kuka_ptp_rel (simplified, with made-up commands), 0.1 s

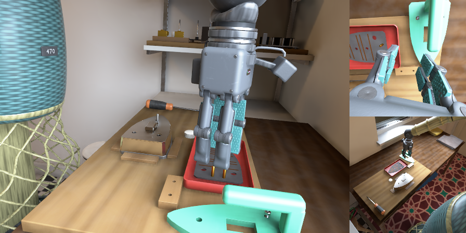R joints 133 30 28 102 -54 -54 49, 759 -243 123, 0 0 -100, -18 -98 0, 48. Torso joints 548. Camera 798 -593 280, -29 90 -31, 94 32 5

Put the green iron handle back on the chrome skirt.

PTP_REL {A1 -0.99, A2 0.94, A3 0.81, A4 -2.02, A5 -0.31, A6 -1.12, A7 -6.28}
